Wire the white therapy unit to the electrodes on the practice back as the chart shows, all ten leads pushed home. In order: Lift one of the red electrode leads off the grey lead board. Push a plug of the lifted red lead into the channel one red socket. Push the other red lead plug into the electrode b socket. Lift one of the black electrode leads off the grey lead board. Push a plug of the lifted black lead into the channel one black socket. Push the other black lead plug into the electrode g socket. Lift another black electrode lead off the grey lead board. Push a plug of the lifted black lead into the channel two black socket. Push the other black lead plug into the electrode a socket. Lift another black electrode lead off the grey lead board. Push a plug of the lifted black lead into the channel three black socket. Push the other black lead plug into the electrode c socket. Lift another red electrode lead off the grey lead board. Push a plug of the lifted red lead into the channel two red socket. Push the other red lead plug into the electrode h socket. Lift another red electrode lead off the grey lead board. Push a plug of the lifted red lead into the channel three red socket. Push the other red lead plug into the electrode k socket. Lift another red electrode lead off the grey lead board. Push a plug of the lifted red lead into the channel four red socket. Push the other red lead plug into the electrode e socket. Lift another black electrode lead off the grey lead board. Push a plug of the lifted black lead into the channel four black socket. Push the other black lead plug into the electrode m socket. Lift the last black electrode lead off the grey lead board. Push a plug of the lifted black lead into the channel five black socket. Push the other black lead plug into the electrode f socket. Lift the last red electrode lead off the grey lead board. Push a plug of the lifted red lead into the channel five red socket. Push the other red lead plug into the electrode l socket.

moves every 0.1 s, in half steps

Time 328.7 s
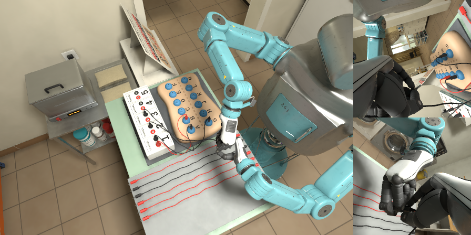C564 R533693317471596500498499400006t515531625i515561626m506543574e529644412 L533699319421545542457509410002t518466607i519445607m506455563e618712266

Rt500505500i501493500
Rt500505500i501493500
Rt500502499i500496499
Rt500507498i501491497m500500499
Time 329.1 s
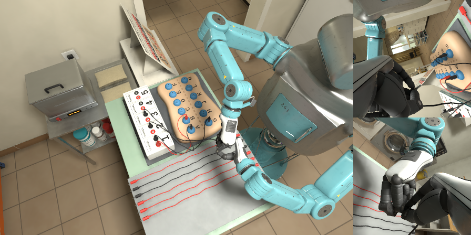C564 R533693317471596500498499400002t515534625i516558627m506543574e529644412 L533699319421545542457509410002t518466607i519445607m506455563e618712266

Rt501514495i502485494m500500497
Rt502518493i504481492
Rm500500497
Rt502520493i504478491m500500497 Lt500491495i502510493
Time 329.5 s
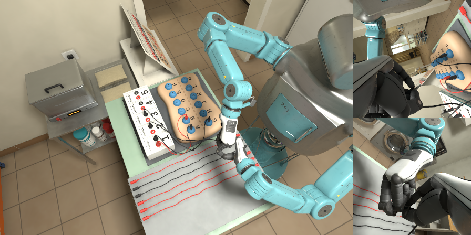C564 R533693317471596500498499400000t516536624i519557626m506543571e529644412 L533699319421545542457509410001t518466607i519444608m506455563e618712266

Rt502522492i502476490m500500497 Lt500497499i501504498
Ri502476489m500500497 Lt500501500i499500500
Rt502524491m500500497 Lt500502500i498499500
Rt502523491m500500497 Lt500502500i499498500
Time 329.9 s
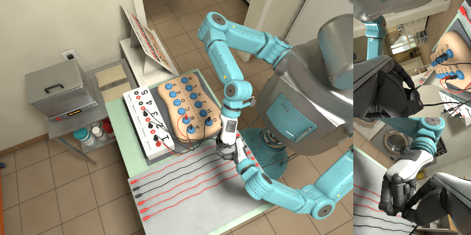C564 R533693317471596500498499400000t515535624i516556626m506544567e529644412 L533699319421545542457509410004t518468608i519443608m506455563e618712266

Lt500503500i500497500
Rm500500497 Lt500506501i499492500m500501502
Lt499509500i498487500m500501505
Lt498513501i498484500m500500506
